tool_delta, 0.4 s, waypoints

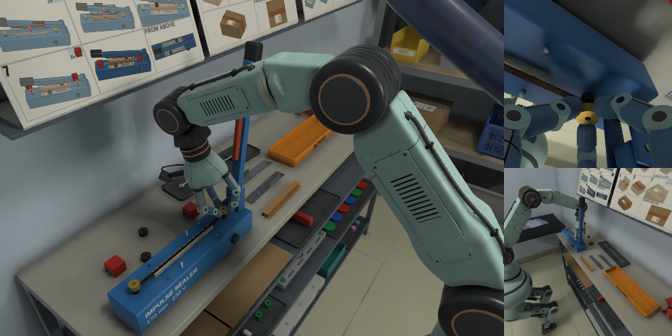R -61 559 653, 29 96 -1, 50 -15 85, 15, tips 0 -14 145, 12 7 145, -16 8 146. Base. Camera 1489, 1 57 82, 100 -1 0

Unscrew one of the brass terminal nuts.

R498499500478514414485t500513493i486492491m519491489
